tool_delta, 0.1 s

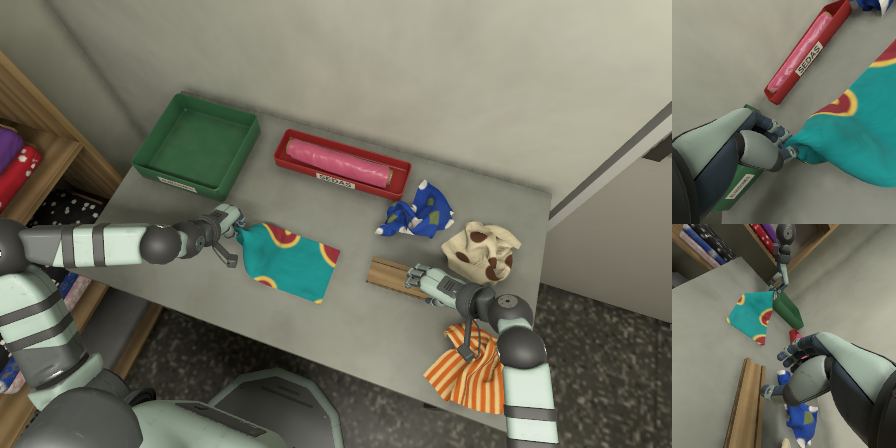R 167 808 210, -20 97 16, -74 -26 62, 39, tips 12 14 105, 18 66 105, 3 66 106, -11 65 102. L -241 855 371, 2 100 4, -34 5 -94, 1, tips 14 -34 103, 19 -48 105, 4 -48 105, -11 -43 102. Base. Camera 957, -1 91 41, 100 1 0

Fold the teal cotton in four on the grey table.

R500500500500500500501t500501500i500500500m500500500r500500500 L513499506499503500499t500488495i498509497m500504498r500500500 B500500500
